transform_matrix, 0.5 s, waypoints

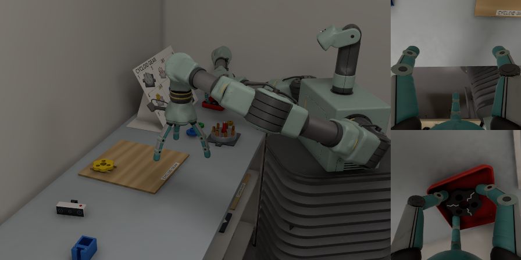R 222 -779 19, 0 0 -100, 2 -100 0, 70, tips 0 -26 146, 44 26 147, -45 27 147. L 540 73 231, 0 0 -100, 0 -100 0, 142, tips 0 82 147, 71 -41 147, -71 -41 147. Base. Camera 722 1244 842, -17 -89 -42, -98 17 3
right matrix: 1.000 0.023 -0.003 0.222 0.023 -1.000 -0.002 -0.779 -0.003 0.002 -1.000 0.019; gripper: 0.070; thumb: 0.000 -0.026 0.146; index: 0.044 0.026 0.147; middle: -0.045 0.027 0.147
left matrix: 1.000 0.000 -0.002 0.540 0.000 -1.000 0.002 0.073 -0.002 -0.002 -1.000 0.231; gripper: 0.142; thumb: 0.000 0.082 0.147; index: 0.071 -0.041 0.147; middle: -0.071 -0.041 0.147
base: 0.000 0.000 0.000

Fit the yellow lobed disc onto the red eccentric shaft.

right matrix: 1.000 0.019 -0.003 0.227 0.019 -1.000 -0.002 -0.771 -0.003 0.001 -1.000 0.096; gripper: 0.071; index: 0.045 0.026 0.147
left matrix: 1.000 0.000 -0.001 0.540 0.000 -1.000 0.001 0.073 -0.001 -0.001 -1.000 0.231
